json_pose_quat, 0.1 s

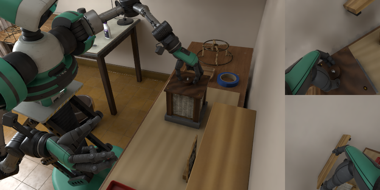R 509 -256 1144, 66 74 9, 75 -65 -10, 96, tips 15 -12 123, 23 106 124, 6 106 125, -10 40 67, -22 39 60. L 583 218 1007, 1 0 -100, -100 -9 -1, 45, tips 15 -17 124, 23 -77 125, 6 -77 125, -10 -40 66, -21 -39 59. Base. Camera 771 -498 1533, -39 67 -63, 90 43 -10
{"right": {"position": [0.509, -0.256, 1.144], "rotation": [0.335, -0.630, -0.246, -0.656], "gripper": 0.096, "thumb": [0.015, -0.012, 0.123], "index": [0.023, 0.106, 0.124], "middle": [0.006, 0.106, 0.125], "ring": [-0.010, 0.040, 0.067], "little": [-0.022, 0.039, 0.060]}, "left": {"position": [0.583, 0.218, 1.007], "rotation": [0.003, -0.739, 0.674, -0.005], "gripper": 0.045, "thumb": [0.015, -0.017, 0.124], "index": [0.023, -0.077, 0.125], "middle": [0.006, -0.077, 0.125], "ring": [-0.010, -0.040, 0.066], "little": [-0.021, -0.039, 0.059]}, "base": [0.000, 0.000, 0.000]}

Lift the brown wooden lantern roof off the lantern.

{"right": {"little": [-0.021, 0.040, 0.061]}, "left": {"position": [0.583, 0.218, 1.004], "gripper": 0.038, "thumb": [0.015, -0.020, 0.124], "index": [0.023, -0.073, 0.125], "middle": [0.006, -0.073, 0.125], "ring": [-0.010, -0.040, 0.067], "little": [-0.021, -0.039, 0.060]}}
